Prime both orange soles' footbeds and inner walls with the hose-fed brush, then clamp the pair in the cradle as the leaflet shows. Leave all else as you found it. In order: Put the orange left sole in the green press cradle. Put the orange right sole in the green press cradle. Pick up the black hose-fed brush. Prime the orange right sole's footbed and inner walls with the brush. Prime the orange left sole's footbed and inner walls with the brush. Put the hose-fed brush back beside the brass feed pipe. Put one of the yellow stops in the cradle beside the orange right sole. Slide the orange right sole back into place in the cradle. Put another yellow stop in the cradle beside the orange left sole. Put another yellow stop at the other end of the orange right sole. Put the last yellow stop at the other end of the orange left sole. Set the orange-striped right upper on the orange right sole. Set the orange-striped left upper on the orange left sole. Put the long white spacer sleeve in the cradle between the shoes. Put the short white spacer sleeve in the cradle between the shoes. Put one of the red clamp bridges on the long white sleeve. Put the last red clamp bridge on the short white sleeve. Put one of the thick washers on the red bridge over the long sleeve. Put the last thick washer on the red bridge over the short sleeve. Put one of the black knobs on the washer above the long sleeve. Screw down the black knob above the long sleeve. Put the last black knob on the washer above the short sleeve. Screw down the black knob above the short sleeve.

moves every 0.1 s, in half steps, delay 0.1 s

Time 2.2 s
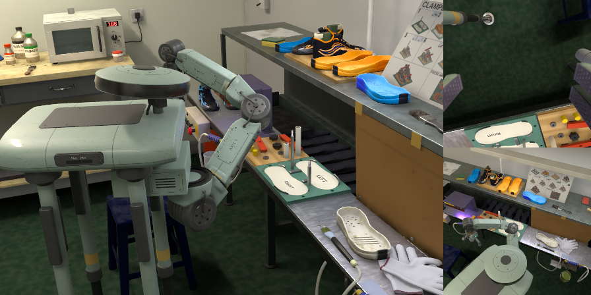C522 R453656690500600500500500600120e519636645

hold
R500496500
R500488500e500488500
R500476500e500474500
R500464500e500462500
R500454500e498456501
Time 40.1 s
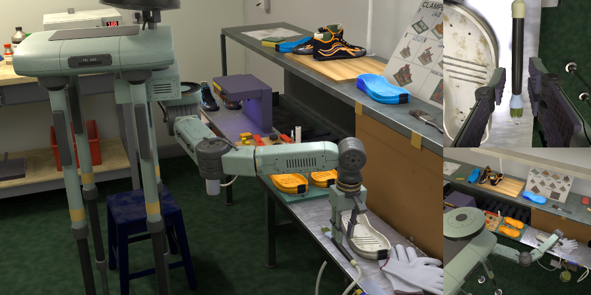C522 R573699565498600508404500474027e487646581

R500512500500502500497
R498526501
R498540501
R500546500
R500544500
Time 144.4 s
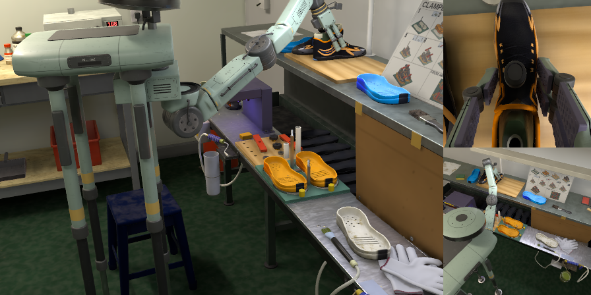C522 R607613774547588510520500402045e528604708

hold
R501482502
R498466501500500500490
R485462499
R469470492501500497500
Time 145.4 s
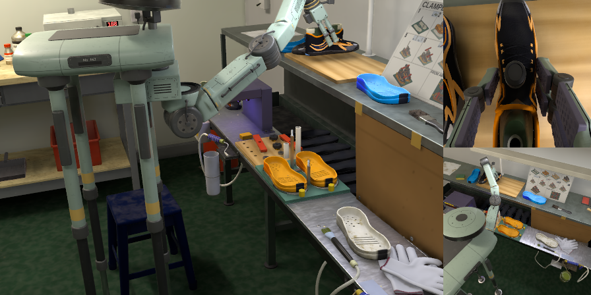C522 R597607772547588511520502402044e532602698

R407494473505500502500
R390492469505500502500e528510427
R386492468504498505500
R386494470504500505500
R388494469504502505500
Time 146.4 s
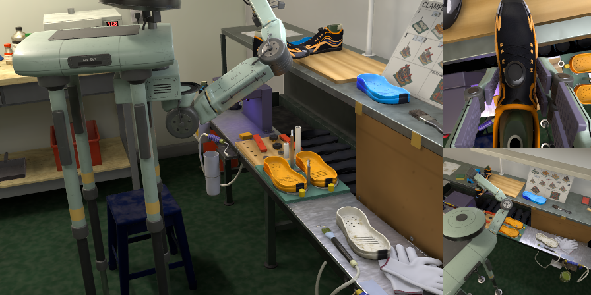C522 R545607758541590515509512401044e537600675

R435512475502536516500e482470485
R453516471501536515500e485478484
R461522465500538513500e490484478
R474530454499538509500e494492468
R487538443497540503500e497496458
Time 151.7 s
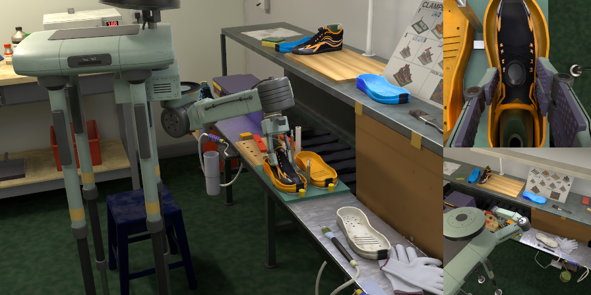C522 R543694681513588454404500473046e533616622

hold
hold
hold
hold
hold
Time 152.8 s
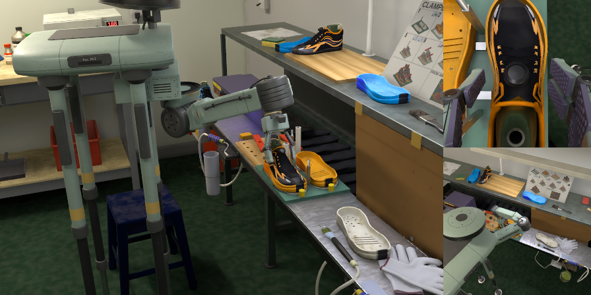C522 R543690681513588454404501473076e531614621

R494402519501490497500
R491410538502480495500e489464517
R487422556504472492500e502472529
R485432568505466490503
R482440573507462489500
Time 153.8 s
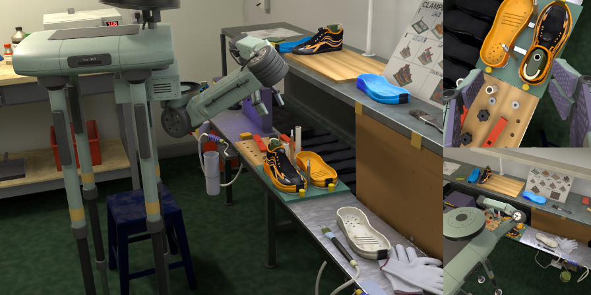C522 R535650708544587476429517432079e528596635

R482440573507462489500e506486538
R484440572507462489500
R492438576507464489500
R503436582506464487503
R520436587503466486503e510494550
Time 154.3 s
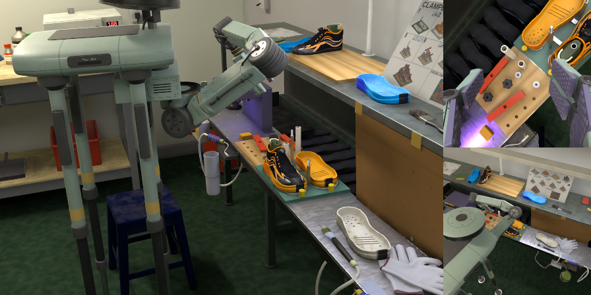C522 R532633728557582498458527414079e529592646

R535436587499470485500e515502556
R551440584497474486500e515506558
R558442581497476486500e512504555
R564444579496478484500e510504554
R566446580494480485500e506504555
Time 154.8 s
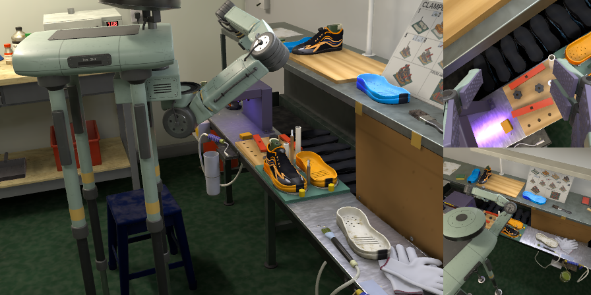C522 R541619747564576511482529406082e532592658

R566448578494480485500e512516562
R568444579496480484500e516524566
R568448579496480484500e518532570
R568450579494480485503e506520566
R570456578493480486503e499516566
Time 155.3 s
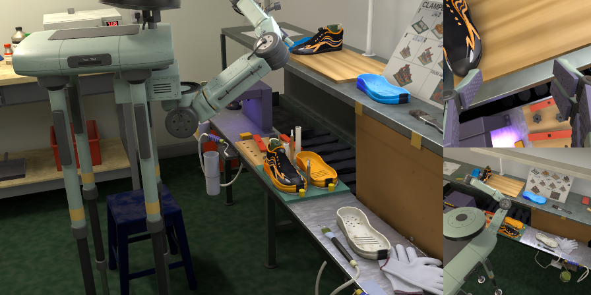C522 R558604768570569519502524403082e535596675

R572462578491480486500e496518568
R580474581489478487500e495524579
R581484580484478487500e489526579
R585494577482480487500e483528585
R585502577481480488500e471524592
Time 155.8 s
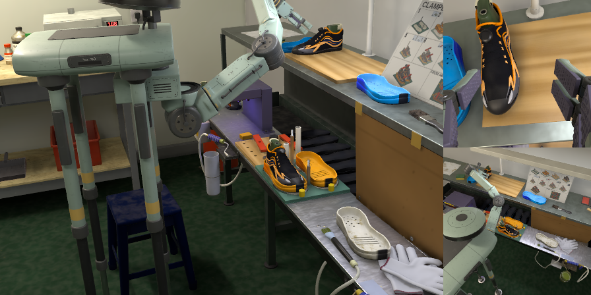C522 R577595789572564525523513403085e533601695

R579508569481482490500e460514588
R566508556484484491500e454504581
R549502539489490493500
R529502526493494494500
R516500513
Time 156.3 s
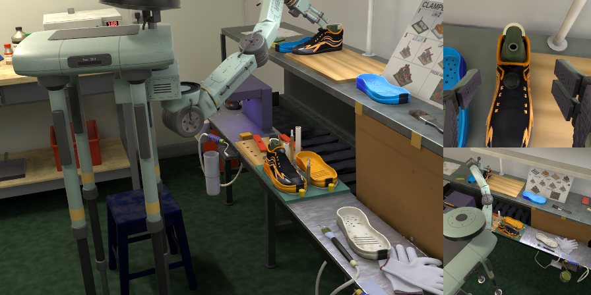C522 R595596805572564526537496407085e521603718

hold
hold
R502500499500500500500
hold
hold
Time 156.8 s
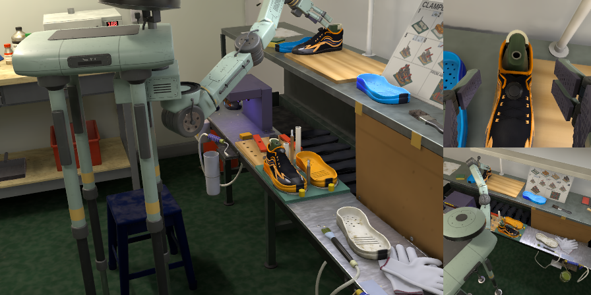C522 R597596807573563526538494408085e518603721

R503512503501502502500
R508528504500502504500
R510544505498502505500
R510554503496502508500
R507556502496500508500
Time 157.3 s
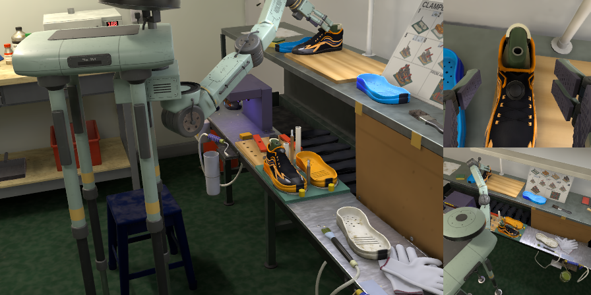C522 R599601807572565525537494407085e519605722

R505554502498500507500
R503544501500500506500
R502532499500500504500
hold
R500504500
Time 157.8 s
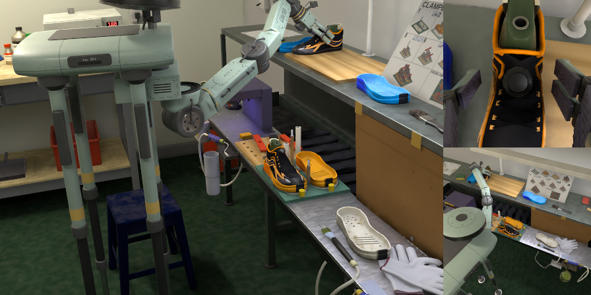C522 R600614808568569523537495407085e524611719

R500500500
R500500500500500500460
R500500500500500500460
R500500500500500500460
R500500500500500500460
R500500500500500500464
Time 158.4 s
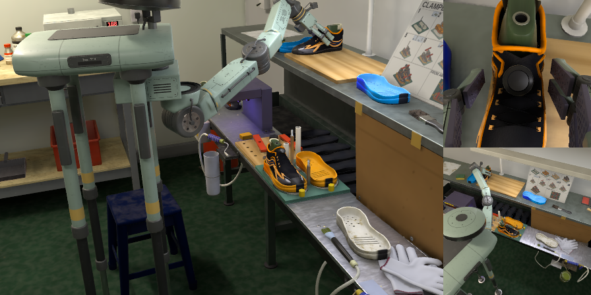C522 R600614808568570523537495407069e524611719

hold
hold
hold
hold
hold
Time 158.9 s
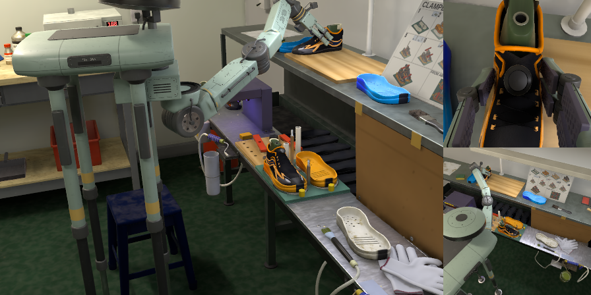C522 R600614808568570523537494407051e524611720

hold
hold
hold
hold
R500480500
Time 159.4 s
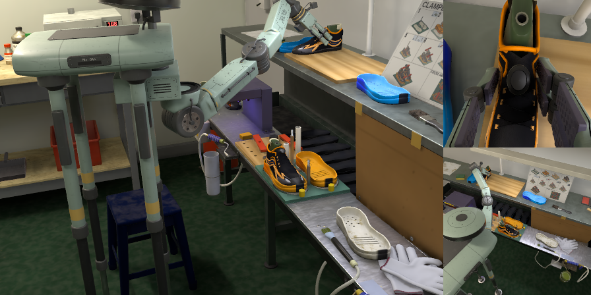C522 R600614808568570523537494407045e524611720

R497462497500498500490
R475456484500494500500
R452464469502490499500
R444476459502488499500
R430482449500484500500
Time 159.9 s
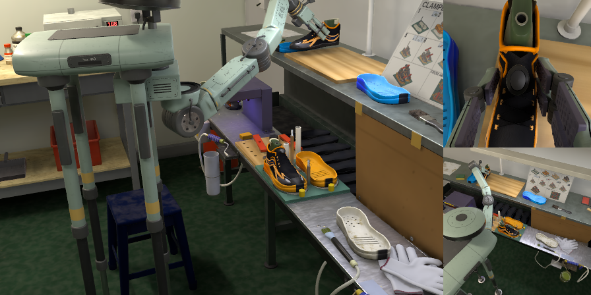C522 R594607804567569527542495409043e530608710

R411480439498480501500
R403480430498478501500e543506405
R405480424499476503500e535510412
R411486422501474502500
R415492416500472500500
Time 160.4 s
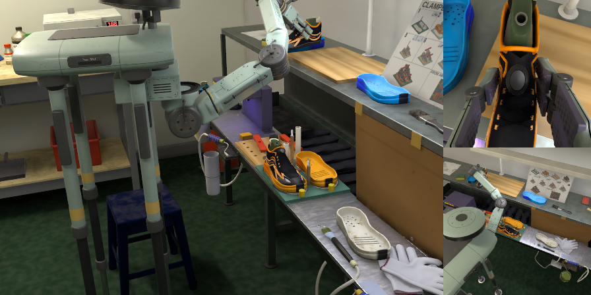C522 R574603789562569537556494417043e539609690

R423498409498468501500
R434504405498466501500
R442510398499464503500e518540393
R450514395499462503500e511544387
R454518394498460501500e506556391
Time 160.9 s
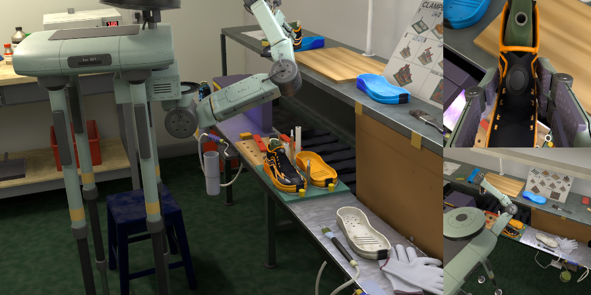C522 R554604763546569555580495440043e546619658

R458522394500460500500e503572405
R469530394499460498500e500590415
R481538394499460496500
R501550399498460494500
R515558404500462494500e469596411
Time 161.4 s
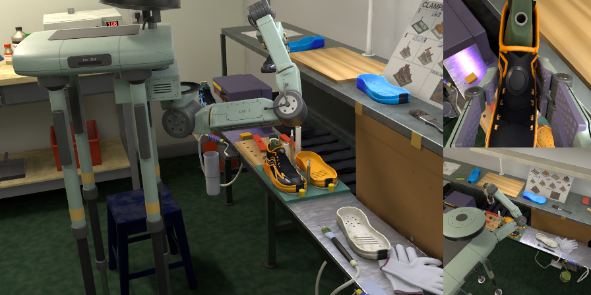C522 R546611739528569567595493468043e546637640

R529566408501464491500e461598419
R535568412500466489500e461606436
R537572418499466492500e462600456
R541570416499468492500e453576449
R539570417499470492500e442554436
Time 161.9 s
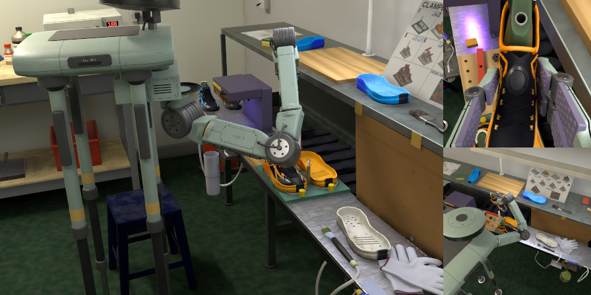C522 R553629716510567573599485500043e537663623

R540572419497472493500e447542443
R544572424498472494500e453530454
R544574430496474495500e454512451
R543580443497482497500e456510457
R539580462499492496500e466526477
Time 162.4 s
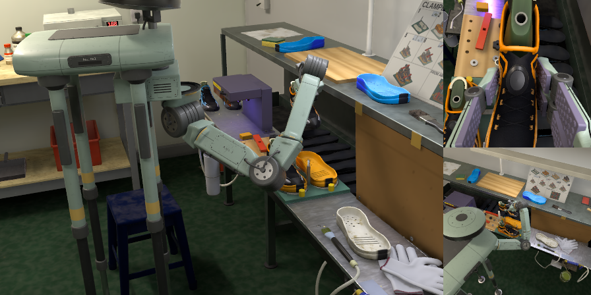C522 R566651694493568573594479528043e521674607

R529564481499498498500
R517544489
R507520495
hold
hold
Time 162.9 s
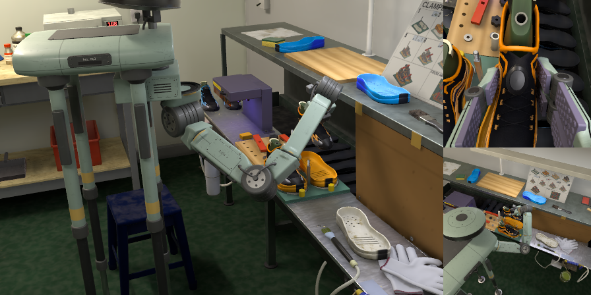C522 R571663690492568573593479530043e518680607

R500496500
hold
hold
R500514500501500502500
R502534499500500506500
R504558500500500511500
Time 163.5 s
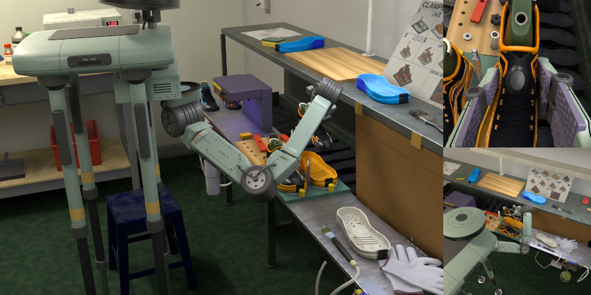C522 R571666690492568573593480530043e518680607

R506572500500502513500
R506576500500502511500
R504568499498502507500
R504556499496500506500
R502546499498500507500
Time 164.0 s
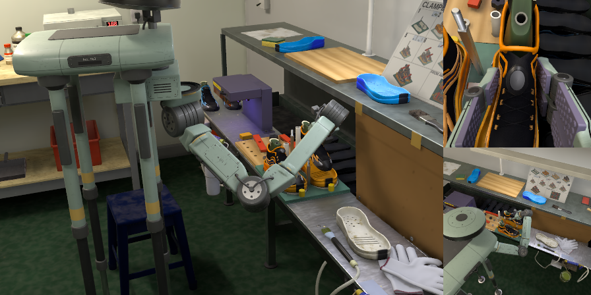C522 R573684690487568572595488529043e514690609

R503540501498500507500
R503534501498500507500
R502526499
R502518499499500503500
R502508499
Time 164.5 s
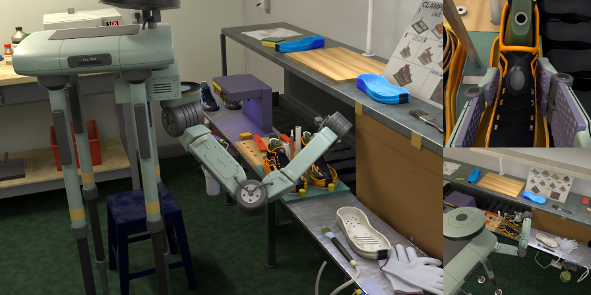C522 R573694690483568571596494529043e512694611

hold
hold
R500498500500500500500
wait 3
R500500500500500500533
hold
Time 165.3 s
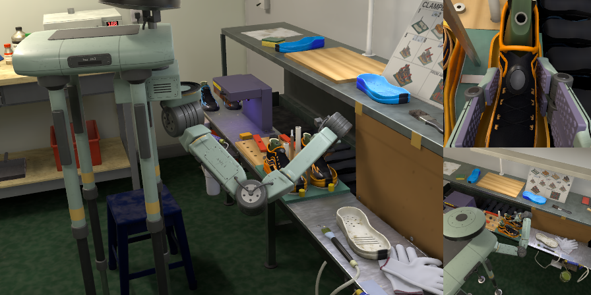C522 R573694691483569571596494529044e512694611

hold
hold
hold
hold
hold
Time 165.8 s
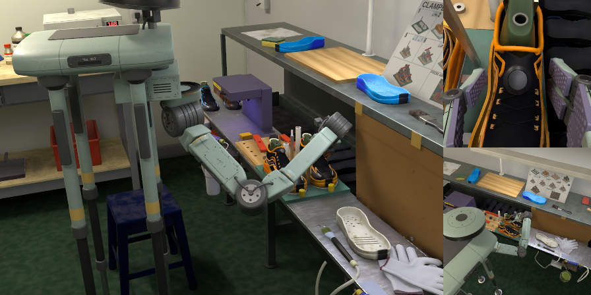C522 R573694691483569570596494529077e512694611

hold
R499484498503500497500
R497466499504500494500
R497440497505500490500
R496420500502500489497
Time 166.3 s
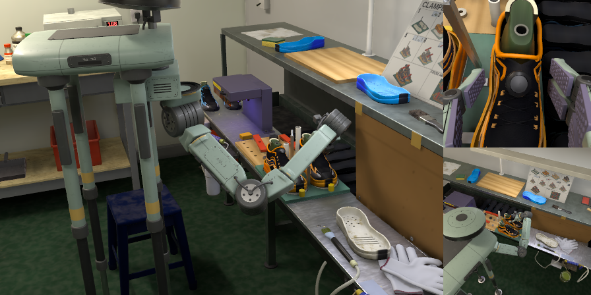C522 R573690690485568572595491529076e512693610

R494412507501504491500
R494418519498512494492
R496450534496522500500
R496480546491530505492
R498500552490534508500
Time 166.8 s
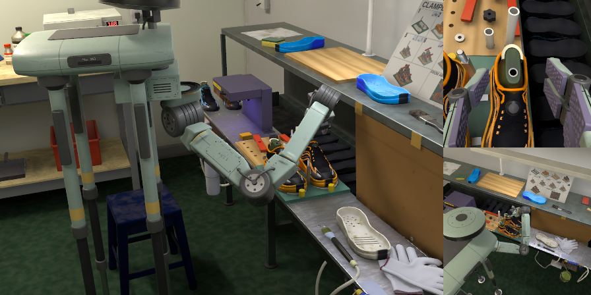C522 R572672696498571570598488515064e517683608

R498502552488536509492
R497502548490536508500
R492502548490534508491
R485502546488534509500
R480502544488534509491
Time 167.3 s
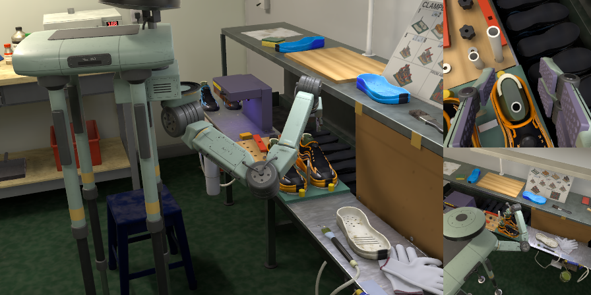C522 R570672709513578561599495485050e523677610

R475502541490536508500
R472504538490534508492
R470504539488534509500e534470528
R468504540488534509493e539466535
R470504535490530508500
